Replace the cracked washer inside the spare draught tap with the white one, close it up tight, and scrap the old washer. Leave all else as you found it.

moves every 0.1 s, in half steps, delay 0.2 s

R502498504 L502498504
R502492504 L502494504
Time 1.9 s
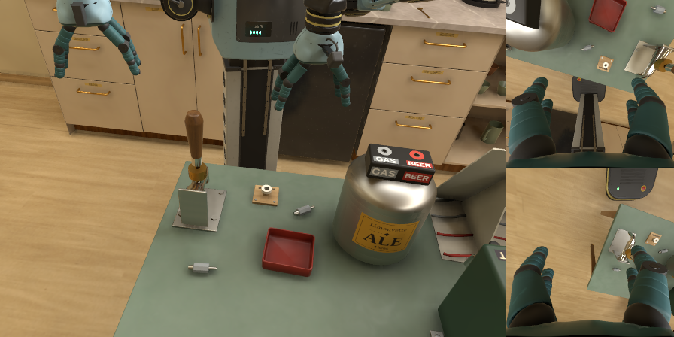C541 R432577416500600500598500518112t519434631i519566631m481566631r481434631e406529487 L532588413500600500402500482112t519566631i519434631m481434631r481566631e590544463

R502480504e502482497 L502480504e498482499
R501460503e502462497 L501462503e497464498
R501444503e502446497 L501444503e497448498
R501434503e504440498 L502436504e496442500
R502434504e504440498 L503436502e496442500
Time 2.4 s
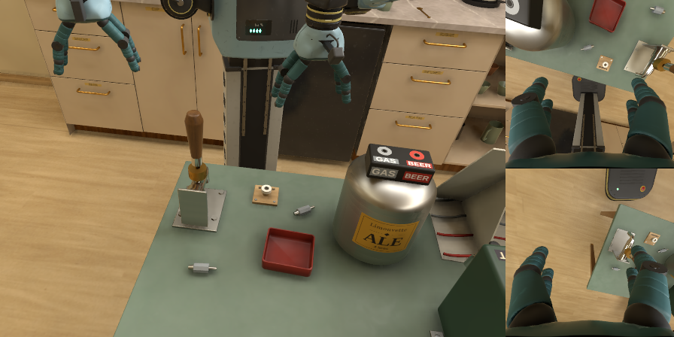C541 R433575416500600500598500518112t519434631i519566631m481566631r481434631e406527487 L532585413500600500402500482112t519566631i519434631m481434631r481566631e590542463

R502444504e502444497 L503444502e498446499
R503462502e498454496 L502462501e499458497
hold
hold
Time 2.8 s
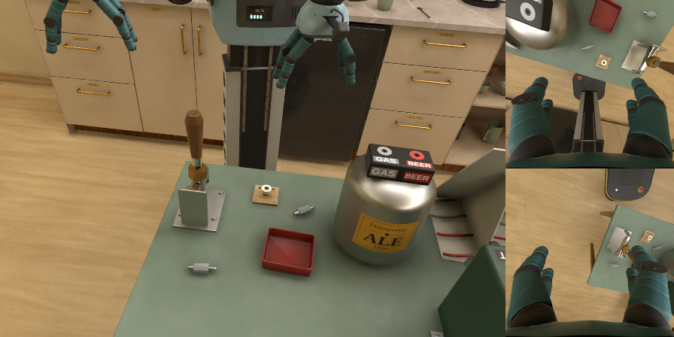C541 R432564416500600500598500518112t519434631i519566631m481566631r481434631e406518487 L532576413500600500402500482112t519566631i519434631m481434631r481566631e590532463

R501496503
hold
hold
hold
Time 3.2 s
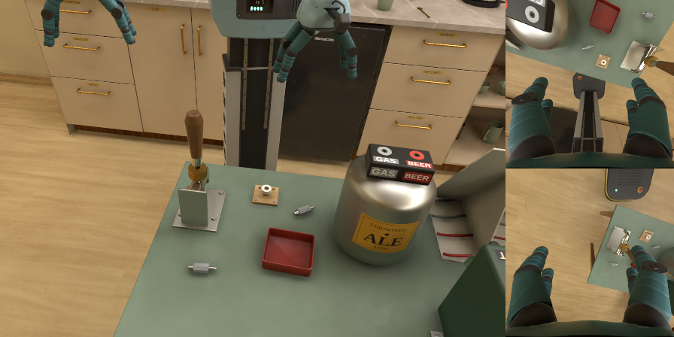C541 R432562416500600500598500518112t519434631i519566631m481566631r481434631e406514487 L532573413500600500402500482112t519566631i519434631m481434631r481566631e590529463

R502498504 L504498505
B500500499
L509498505500498500500 B500500497
L511498505 B500500495
L517498506500496500500 B500500493
L521498508500496500500 B501500491
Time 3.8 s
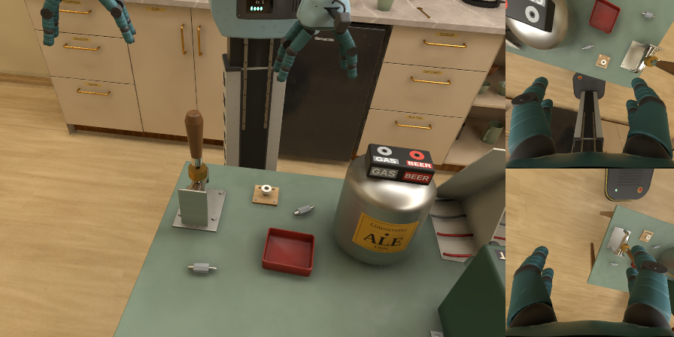C541 R432562416500600500599500517112t519434631i519566631m481566631r481434631e405514488 L532573413500600500402500483112t519566631i519434631m481434631r481566631e590529463

L525498508500494500500 B501499489
L530500509500494500500 B501499487
L532500510500492500500 B500500485
L535498512500492500500 B501500484
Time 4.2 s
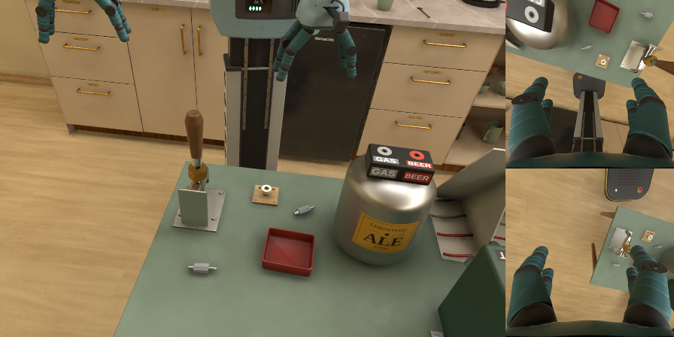C541 R429562418500600500599500515112t519434631i519566631m481566631r481434631e404514490 L532573413500600500401500483112t519566631i519434631m481434631r481566631e591529461

L541498513500492500500 B501499483
L544498513500490500500 B501499481
L545500511500490500500 B501499480
L548500513500488500500 B501499479
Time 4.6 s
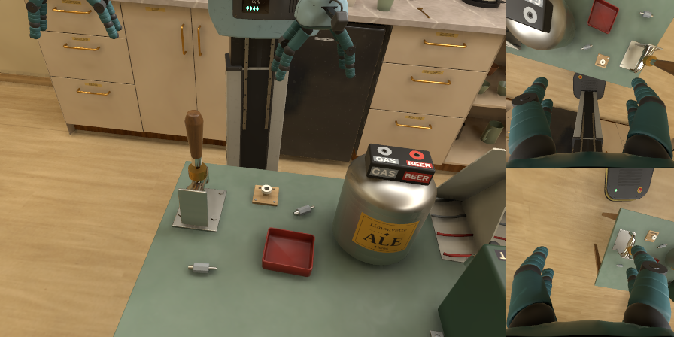C541 R424562422500600500600500510112t519434631i519566631m481566631r481434631e402514495 L531573413500600500401500483112t519566631i519434631m481434631r481566631e592529458

L550500514500488500500 B501499478
L553498516500488500500 B501500477
L554498514500488500500 B501500477
L557498514500488500500 B501499476
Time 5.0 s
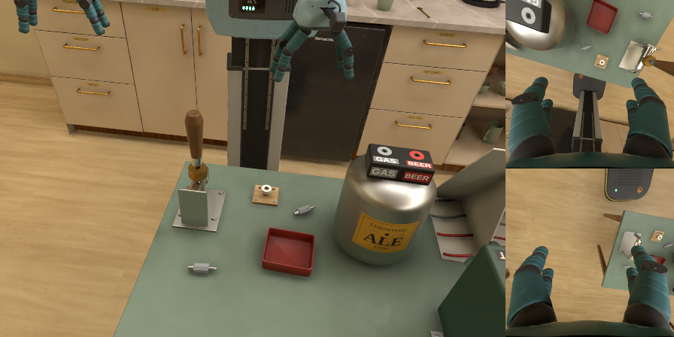C541 R416562427500600500600500503112t519434631i519566631m481566631r481434631e400514502 L531573413500600500401500484112t519566631i519434631m481434631r481566631e594530455

L557498514500488500500 B501499476
L554498514501486498500 B501499476
L554498514501486498500 B501499476
L556500515503488499500 B501499477
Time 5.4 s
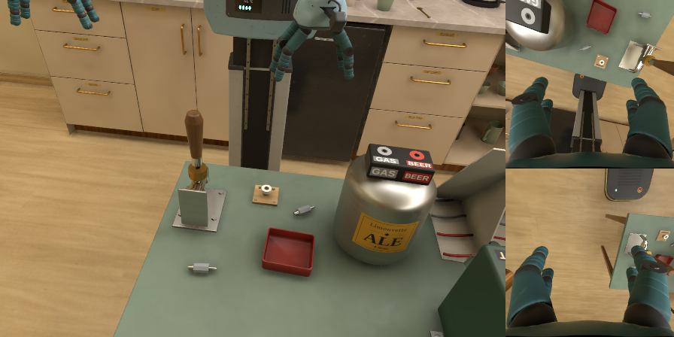C541 R409562434500600500600500496112t519434631i519566631m481566631r481434631e398514510 L531573413500600499401499484112t519566631i519434631m481434631r481566631e596530451

L554500514502488501500 B501499477
L554500514500488500500e542502523 B501500478
L550498514500488500500e539498524 B501500479
L550498514500488500500e536500522 B501499480
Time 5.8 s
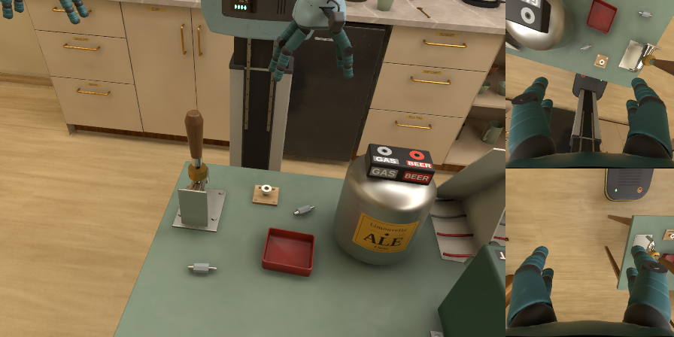C541 R402562441500600500599500489112t519434631i519566631m481566631r481434631e396514518 L530573413500600500401500484112t519566631i519434631m481434631r481566631e597531448

L547500512501490498500 B501499481
L542500512501490498500 B501499482
L540500511500492500500 B501500483
L537498508500492500500 B501500485
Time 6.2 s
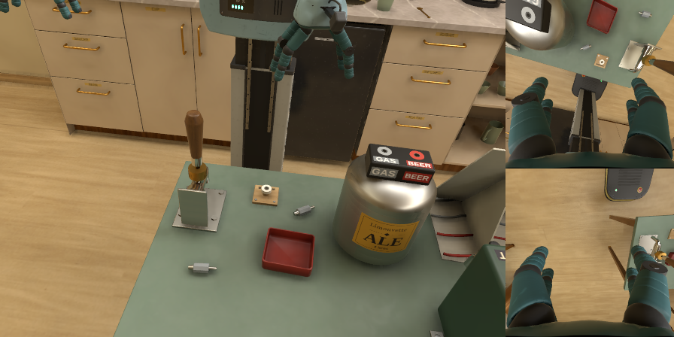C541 R396562448500600500599500483112t519434631i519566631m481566631r481434631e396515524 L531573413500600500401500484112t519566631i519434631m481434631r481566631e599531446

L534498509500492500500 B501500487
L530498509 B500499489
L526500507500494500500 B500499490
L519500507 B501500492
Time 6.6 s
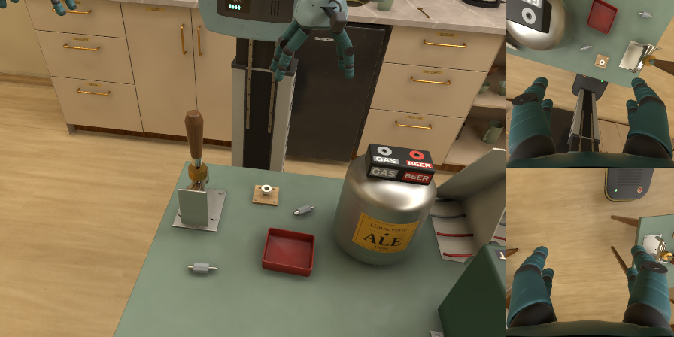C541 R393562453500600500598500478112t519434631i519566631m481566631r481434631e395515529 L531573413500600500401500484112t519566631i519434631m481434631r481566631e600532444

L516500505500496500500 B501500494
L512500503 B500500496
hold
L505498503
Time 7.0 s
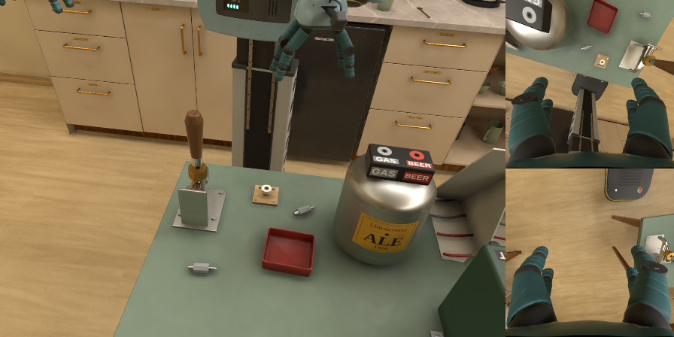C541 R390562456500600500597500476112t519434631i519566631m481566631r481434631e395515532 L531573413500600500401500484112t519566631i519434631m481434631r481566631e600533443

hold
hold
hold
hold
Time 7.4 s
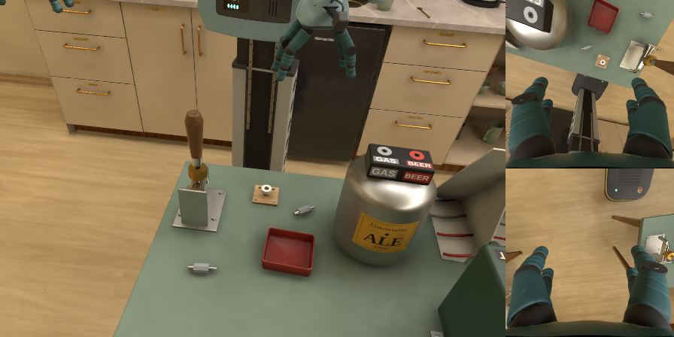C541 R390562456500600500597500475112t519434631i519566631m481566631r481434631e395515532 L532573413500600500401500483112t519566631i519434631m481434631r481566631e601533443

R501496503497500498500
R496492502490498497500
R490484501484498492500
R486478501474496489500
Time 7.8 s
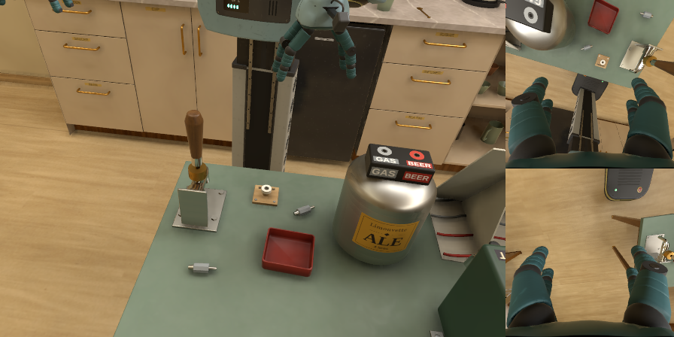C541 R390562456501600499597499476112t519434631i519566631m481566631r481434631e395515533 L532573413500600500401500483112t519566631i519434631m481434631r481566631e601533443

R483472497464494485500
R484466492455490482500e463578541
R485460486447484479500
R491454476438480479500
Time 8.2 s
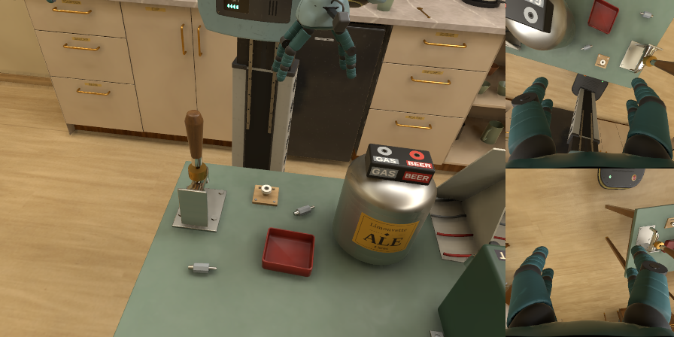C541 R388558455508598484597489479112t519434631i519566631m481566631r481434631e392520537 L532573413500600500401500483112t519566631i519434631m481434631r481566631e601534443

R501446463432474477500e459622506
R517434449425468478500e460634478
R536424437422462478500e465638446
R558420423425458478500e472632408 Le500498500
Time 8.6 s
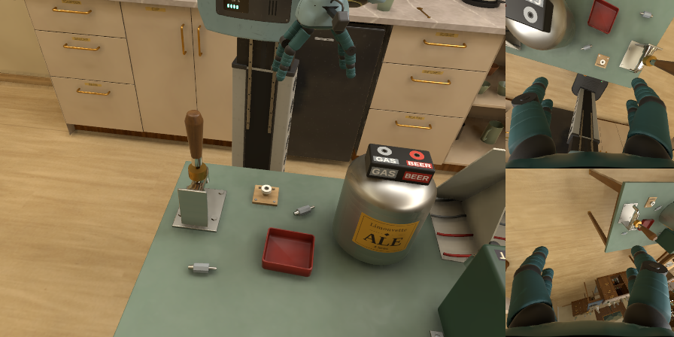C541 R387551450523586454596472497112t519434631i519566631m481566631r481434631e386537543 L532573413500600500401500483112t519566631i519434631m481434631r481566631e601534443

R580430411437456473500e485618371
R608452395459454468500e501596337
R641482380486452466500e522570314
R677514371513450471500e544538300
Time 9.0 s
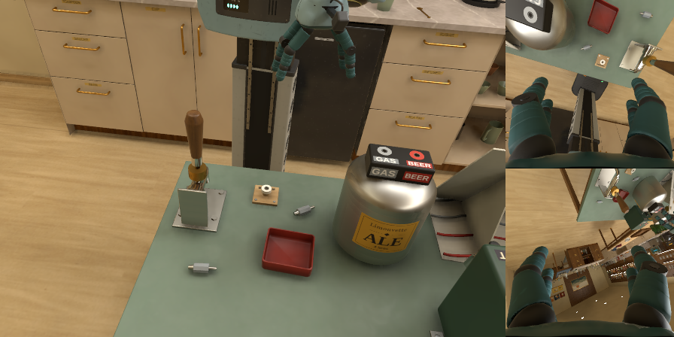C541 R395539438547558433588464530112t519434631i519566631m481566631r481434631e381558531 L531573413500600500401500483112t519566631i519434631m481434631r481566631e601533443

R711540373536450482500e568512300
R738560385552452499500
R753578403558456521500
R747592425556462543500e622442342
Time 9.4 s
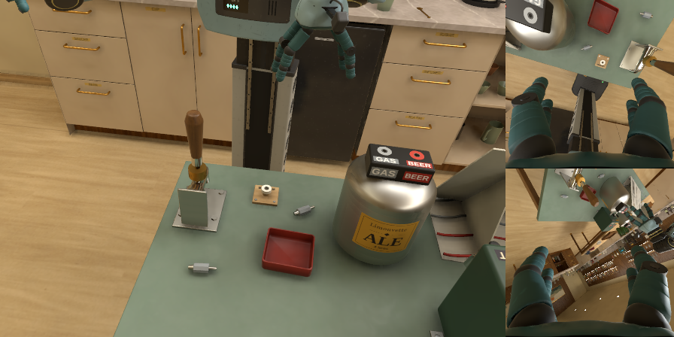C541 R423541417571553454570448549112t519434631i519566631m481566631r481434631e386567500 L531573413500600500401500483112t519566631i519434631m481434631r481566631e601533443

R718602445550470561500e626428370 Le498500499
R676606464541480572500e624426400
R631600477529490576500e618428422
R590586482519496577500e609432444
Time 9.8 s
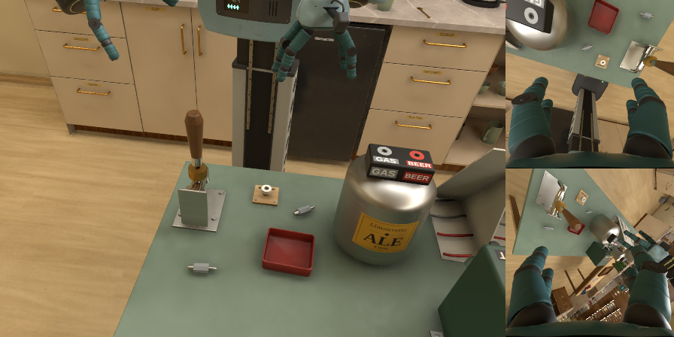C541 R461556406563577489571449548112t519434631i519566631m481566631r481434631e404559474 L532573413500600500401500483112t519566631i519434631m481434631r481566631e601533443

R558570486512500573500e598436461
R532552489504504566500e585444472
R517538492501506557500e571456483
R507524492498506546500e558466489
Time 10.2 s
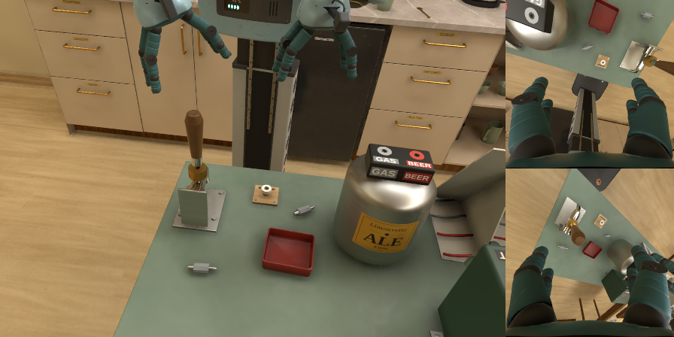C541 R476570403527596501585476547112t519434631i519566631m481566631r481434631e422548463 L532573413500600500401500483112t519566631i519434631m481434631r481566631e601533443

R500514496497504531500
R498506499497502520500
hold
hold
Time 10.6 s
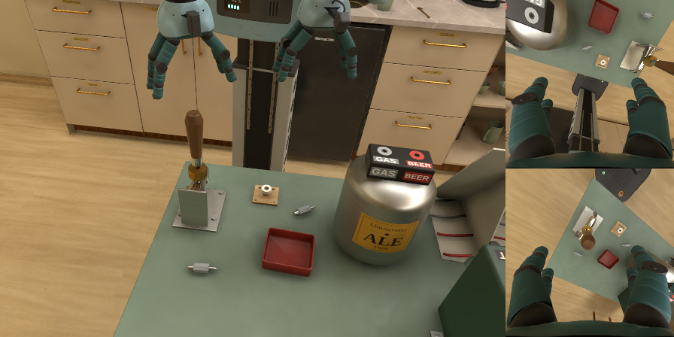C541 R477574401503600501589497545112t519434631i519566631m481566631r481434631e432542461 L532573413500600500401500483112t519566631i519434631m481434631r481566631e601533443

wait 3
R498498503
R496498507
hold
hold
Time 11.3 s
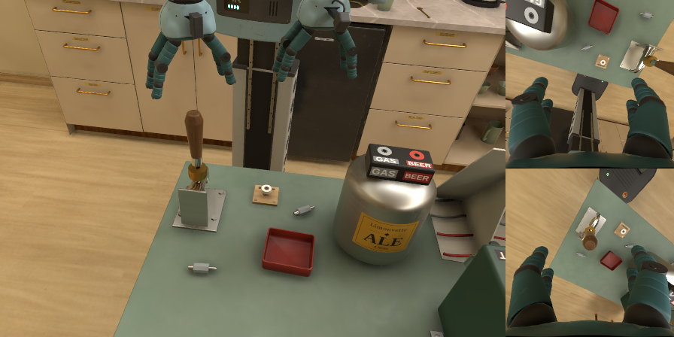C541 R477575401500600500590500545112t519434631i519566631m481566631r481434631e434541460 L532573413500600500401500483112t519566631i519434631m481434631r481566631e601533443

hold
hold
R498522503t500512500i500488500m500488500r500512500 Lt500488500i500512500m500512500r500488500
R500546504
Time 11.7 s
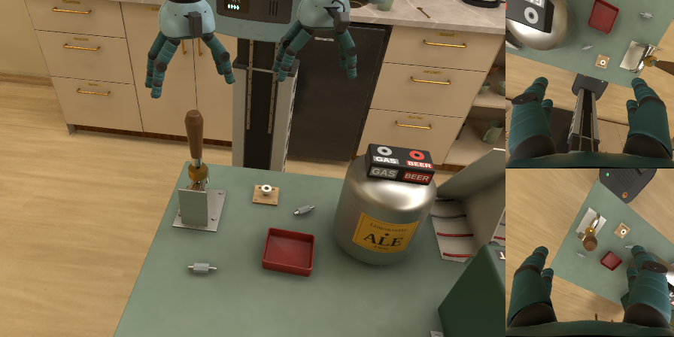C541 R477575401500600500590500545112t519434631i519566631m481566631r481434631e433541461 L532573413500600500401500483112t519566631i519434631m481434631r481566631e601533443

R498566503t500511500i500489500m500489500r500511500 Lt500489500i500511500m500511500r500489500
R498576503t500510499i500490499m500490499r500510499 Lt500489499i500510499m500510499r500489499
R498574503t500511500i500489500m500489500r500510500 Lt500489500i500511500m500511500r500489500
R500568504t500511500i500489500m500489500r500511500 Lt500489500i500511500m500511500r500489500
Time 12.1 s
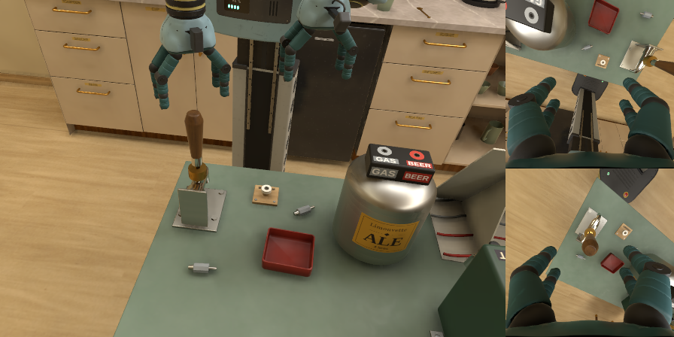C541 R477582401500600500590500545090t519447631i519554632m481554632r481446632e432544460 L532573413500600500401500483091t519553631i519446631m481446631r481554631e601533443

R500560504t500512500i500489500m500488500r500511500 Lt500488500i500512500m500512500r500488500
R500552504t500511500i500489500m500489500r500511500 Lt500488500i500511500m500511500r500489500
R500536504t500512500i500489500m500489500r500511500 Lt500488500i500511500m500511500r500489500
Rt500510500i500488500m500488500r500511500 Lt500495500i500512500m500512500r500488500
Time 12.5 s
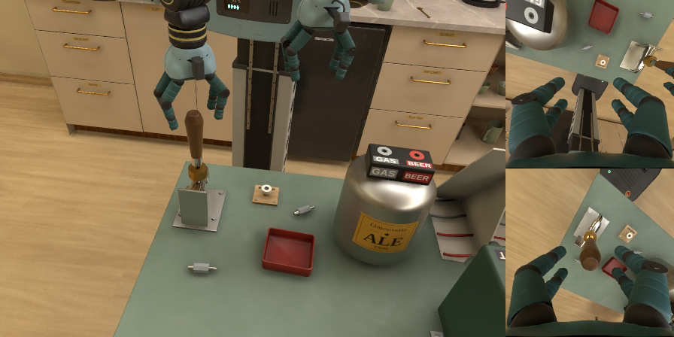C541 R477593401500600500590500545063t519462631i519541631m481541631r481459631e429549460 L532573413500600500401500483063t519538631i519459631m481459631r481541631e601533443

Rt500505500i500494500m500495500r500510500 Lt500495500i500505500m500505500r500495500
Rt500505500i500495500m500495500r500505500 Lt500496500i500505500m500505500r500495500
Rt500504500i500494500m500494500r500506500 Lt500497499i500504499m500504499r500496499
Rt500501500i500497500m500497500r500502500 Lt500494499i500510498m500510498r500490498
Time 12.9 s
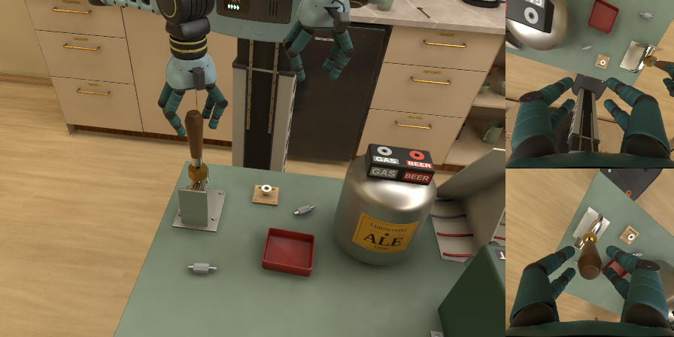C541 R477596401500600500590500545042t519472631i519530631m481530632r481471632e429551460 L532573413500600500401500483044t519529631i519470631m481470631r481530631e601533443

Rt500504499i500493498m500493498r500508498 Lt500498499i500503499m500503499r500497499
Rt500505500i500494500m500494500r500506500 Lt500494499i500508498m500508498r500492498
Rt500505500 Lt500502501i500498501m500498501r500503501
Rt500504500i500496500m500496500r500504500 Li500497501m500497501r500503501
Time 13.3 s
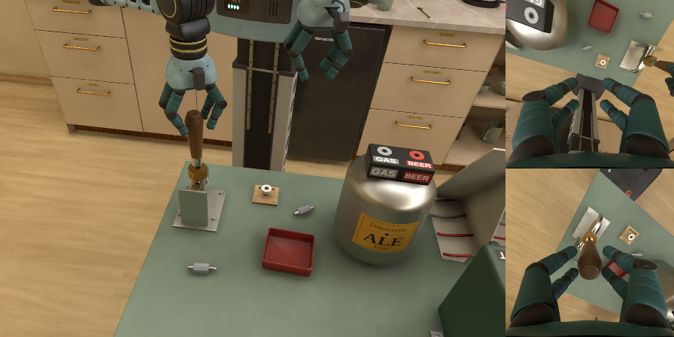C541 R477596401500600500590500545032t519476631i519525631m481525631r481476631e428551460 L532573413500600500401500483032t519524630i519476630m481476630r481524630e601533443

Rt500505500i500495500m500495500r500505500
Rt500505500i500495500m500495500r500505500
Rt500505500i500495500m500495500r500505500
Rt500505500i500495500m500495500r500505500
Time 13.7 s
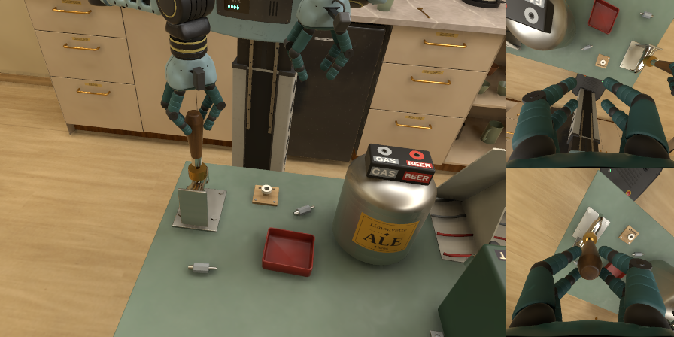C541 R477596401500600500590500545020t519482631i519519631m481519631r481482631e428551460 L532573413500600500401500483036t519526631i519474631m481474631r481526631e601533443

Rt500500499i500495500m500495500r500505500
Rt500501499i500498499m500498499r500502499
Rt500505498i500493497m500492497r500508497
Rt500510497i500487495m500486494r500514494
Rt500511496i500485494m500483493r500517493
Ri500485493r500516493
hold
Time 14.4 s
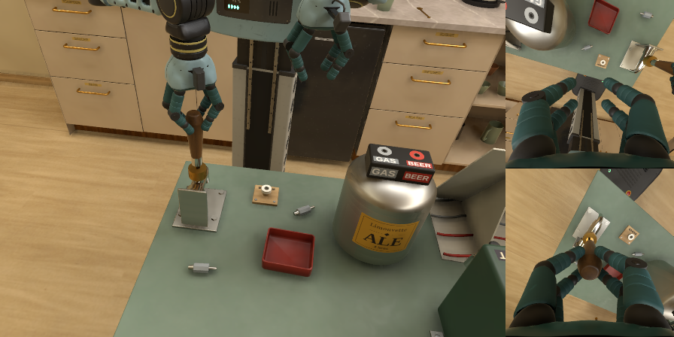C541 R477597401500600500590500545010t519487630i519513631m481514631r481486631e428551460 L532573413500600500401500483036t519526631i519474631m481474631r481526631e601533443

hold
Ri500486494
hold
R498496503 L499498506
hold
hold
L497498505
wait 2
R499496502498454499500
R499496502500406500500
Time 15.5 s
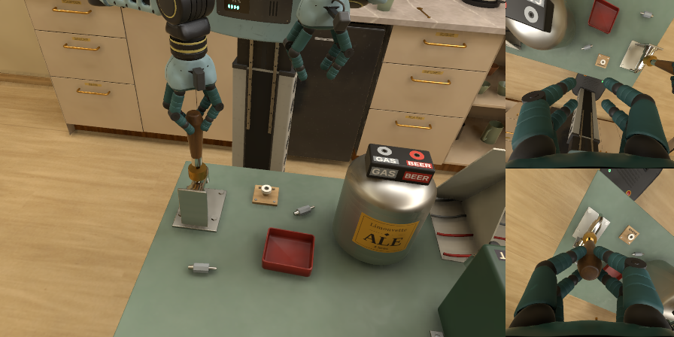C541 R477597402500600500590500544008t519488630i519513630m481514631r481486631e428551460 L532573413500600500401500483036t519526631i519474631m481474631r481526631e601533444

R499496502500370500500
R498496503500356500500
R498496503500352500500
R498496503498350499500
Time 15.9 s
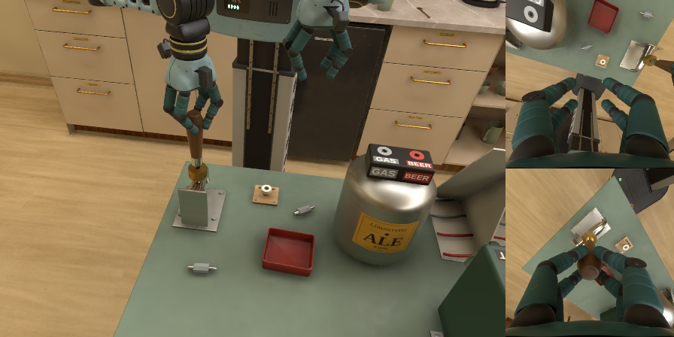C541 R477597401500600500566500575006t520490629i519513630m481512630r481487631e428552460 L532573413500600500401500483036t519526631i519474631m481474631r481526631e601533443

R498496503498350499500
R498496503498348499500
R498496503500348500500
R499496502499348502500
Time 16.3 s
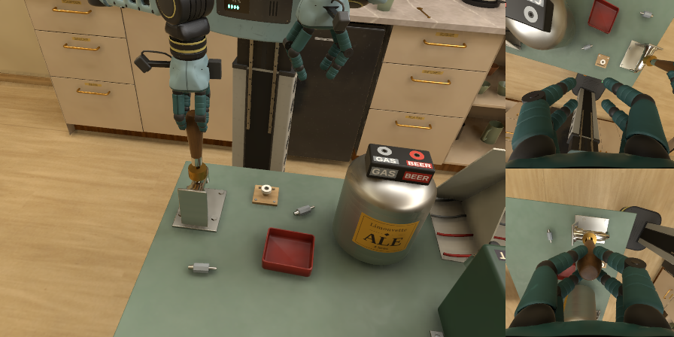C541 R477597401500600500490500599006t520490629i519512630m481512630r481487631e428552460 L532573413500600500401500483036t519526631i519474631m481474631r481526631e601533443

R499496502499350502500
R499496502498350499500
R498496503498350499500
R498496503500350500500
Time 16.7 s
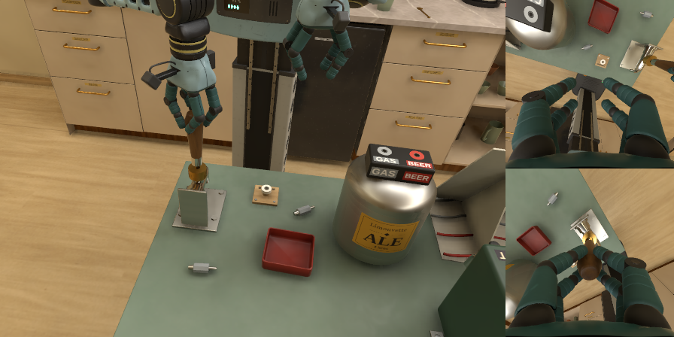C541 R477597401500600500419500559006t520490629i519512630m481512630r481487631e428552460 L532573413500600500401500483036t519526631i519474631m481474631r481526631e601533443

R498496503500350500500
R499496502500350500500
R498496503500348500500
R498496503498348499500
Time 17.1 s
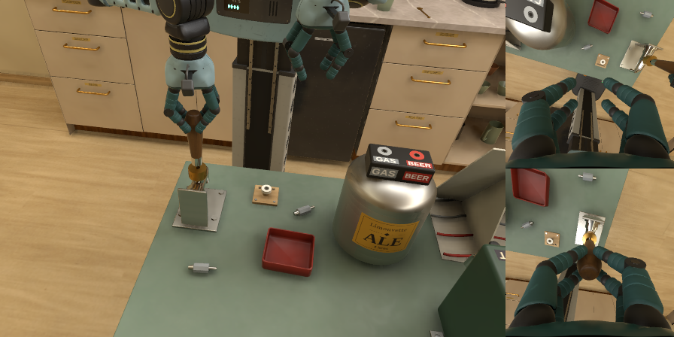C541 R477596401500600500402500480006t520490629i519512630m481512630r481487631e428552460 L532573413500600500401500483036t519526631i519474631m481474631r481526631e601533443

R498496503498350499500
R498496503500350500500
R498496503500350500500
R498496503500356500500i500487494m500487494
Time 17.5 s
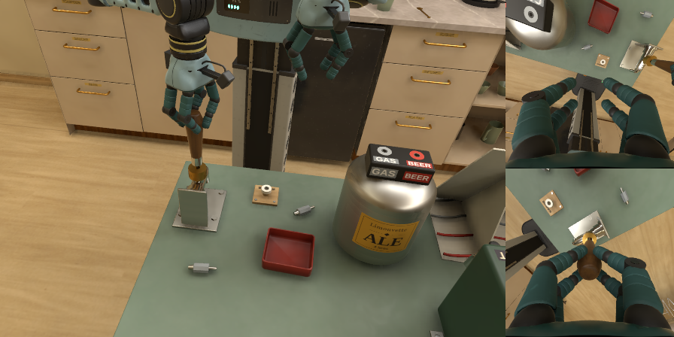C541 R477596401500600500450500413006t520490629i519512630m481512630r481487631e428552460 L532573413500600500401500483036t519526631i519474631m481474631r481526631e601533443

R498496503500386500500t499502499i500492496m500492496r500509496
R498496503500422500500t499494500i500502499m500503499r500499499
R498494503500458500500t499489502i500509501m500509501r500492501
R498494503500480500500t499488502i500510501m500510501r500491501
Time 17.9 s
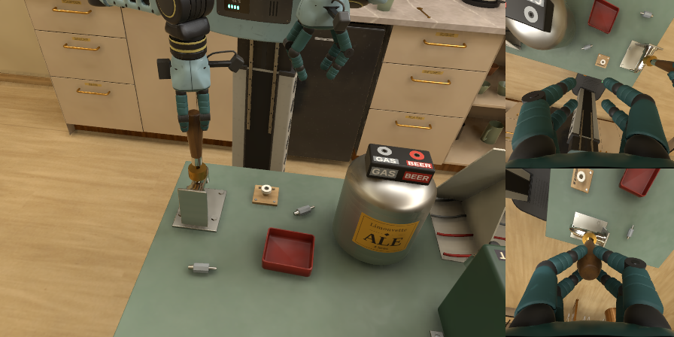C541 R477596401500600500526500403007t520489630i519512630m481512630r481487631e428552460 L532573413500600500401500483036t519526631i519474631m481474631r481526631e601533444

R500496504t499491501i500510501m500510501r500491500
R500500504t499497500i500505500m500505500r500495500
Ri500501500m500501500r500499500
hold
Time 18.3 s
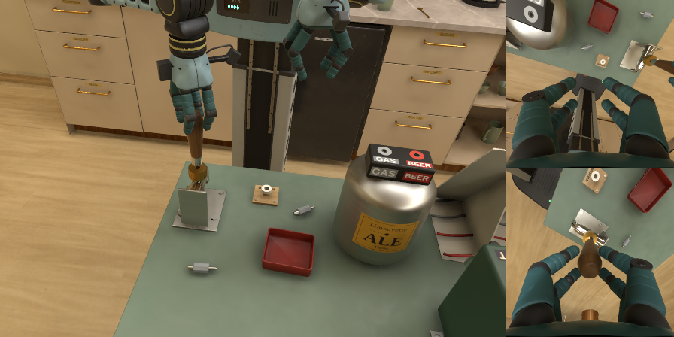C541 R477596401500600500543500410028t519477631i519522631m481521631r481479631e428551460 L532573413500600500401500483036t519526631i519474631m481474631r481526631e601533443

Rt500501500
hold
R498500503
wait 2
R498500503500546500500
R500500504500592500500
R500498504500630500500
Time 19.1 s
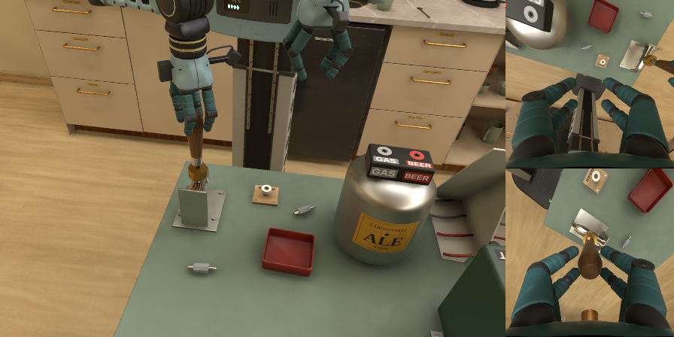C541 R477596401500600500543500410029t519477631i519523631m481523631r481477631e428551460 L532573413500600500401500483036t519526631i519474631m481474631r481526631e601533443

R500498504500644500500
R499498502500648500500
R499500502500650500500
R498500503500650500500
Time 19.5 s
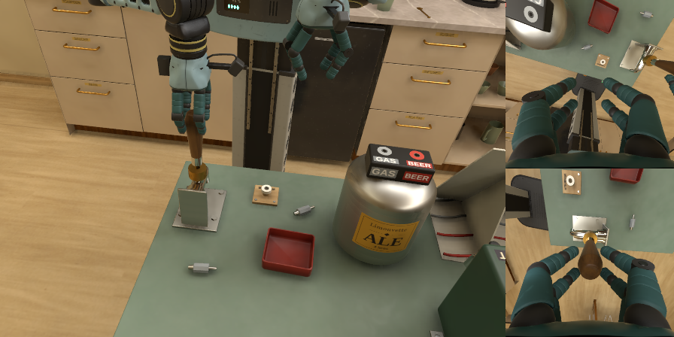C541 R477596402500600500486500401029t519477631i519523631m481523631r481477631e428551460 L532573413500600500401500483036t519526631i519474631m481474631r481526631e601533443

R498498503500650500500
R498498503500650500500
R498498503500650500500
R498498503500650500500
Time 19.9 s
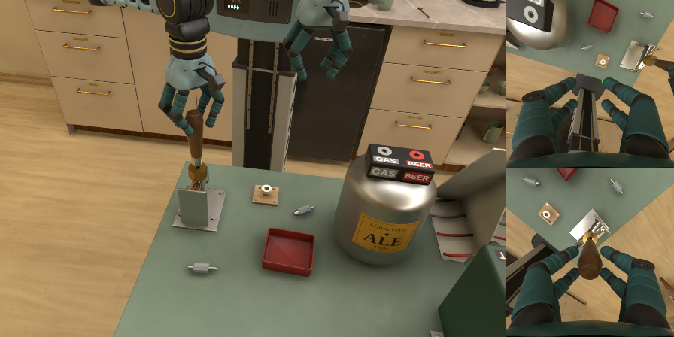C541 R477596402500600501417501444029t519478631i519523631m481523631r481477631e428551460 L532573413500600500401500483036t519526631i519474631m481474631r481526631e601533443

R500500504499650502500
R501500503499650502500
R499500502500650500500
R499498502500650500500
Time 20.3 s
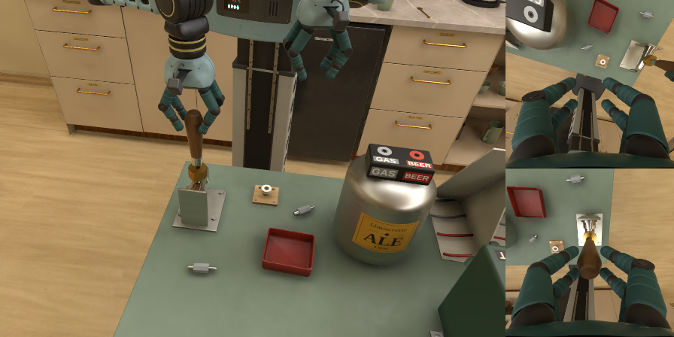C541 R477596402500600500403500524029t519478631i519523631m481523631r481477631e428551460 L532573413500600500401500483036t519526631i519474631m481474631r481526631e601533443

R498498503500650500500
R498498503500650500500
R500498504500650500500
R498498503500652500500
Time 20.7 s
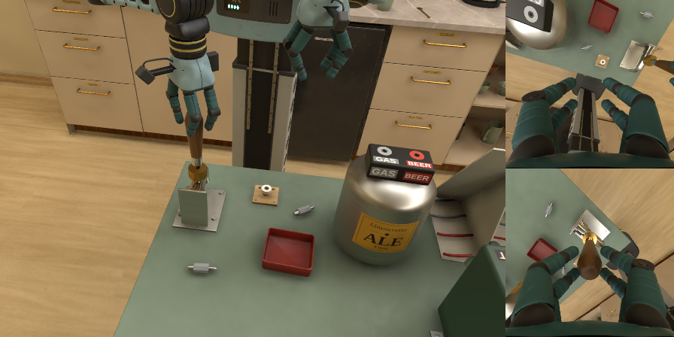C541 R477596401500600500453500588029t519478631i519523631m481523631r481477631e428551460 L532573413500600500401500483036t519526631i519474631m481474631r481526631e601533443

R498498503500652500500
R499500502500650500500
R499500502500650500500
R501498503501650498500
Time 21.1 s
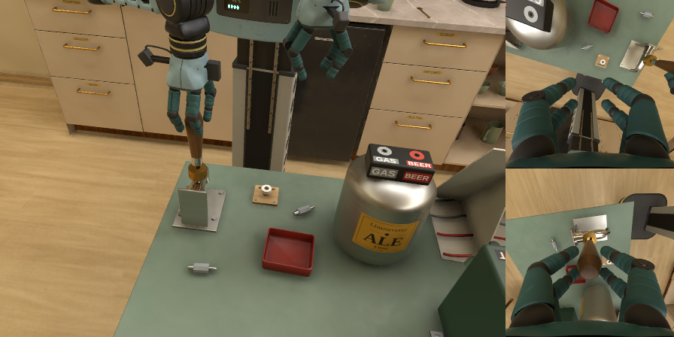C541 R477596402500600500534500594029t519478631i519523631m481523631r481477631e428551460 L532573413500600500401500483036t519526631i519474631m481474631r481526631e601533443

R500498504501650498500
R500498504500650500500
R498500503500644500500t500505500i500496500m500495500r500505500
R499500502500610500500
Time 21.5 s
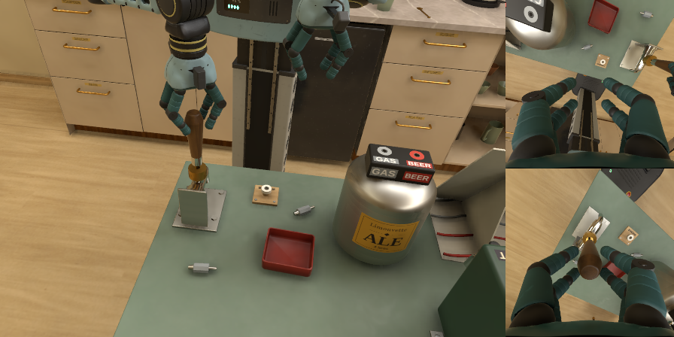C541 R477596401500600500593500538029t519478631i519523631m481523631r481477631e428551460 L532573413500600500401500483036t519526631i519474631m481474631r481526631e601533443

R499500502500572500500t500505500i500495500m500495500r500505500
R499498502500536500500t500505500i500496500m500495500r500505500
Rt500505500i500496500m500495500r500505500
Rt500503500i500496500m500495500r500505500
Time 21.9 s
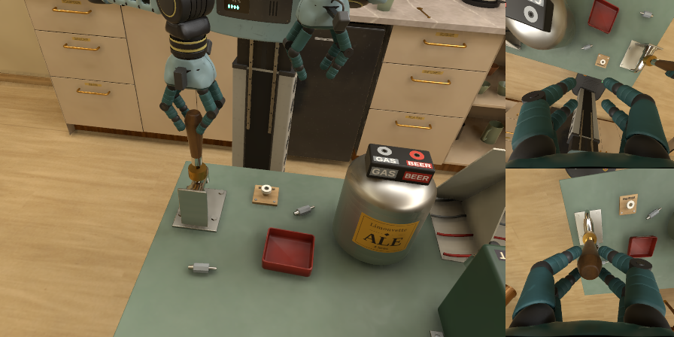C541 R477596401500600500596500473020t519482631i519519631m481518631r481482631e428550460 L532573413500600500401500483036t519526631i519474631m481474631r481526631e601533443

Rt500499500i500495500m500499500r500501500
Rt500504498i500496498m500495498r500505498
Rt500509496i500491496m500489495r500511495
R498500503500476500500t500513495i500486493m500484493r500517492
R498498503500432500500i500485494r500516493
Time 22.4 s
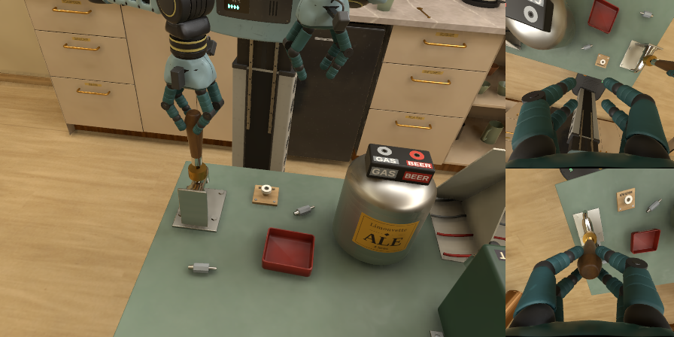C541 R477596401500600500594500466015t519484631i519515631m481515631r481485632e429550460 L532573413500600500401500483036t519526631i519474631m481474631r481526631e601533443

R500498504500390500500r500514494
R500498504498364499500i500485494
R500498504498354499500
R500498504500350500500
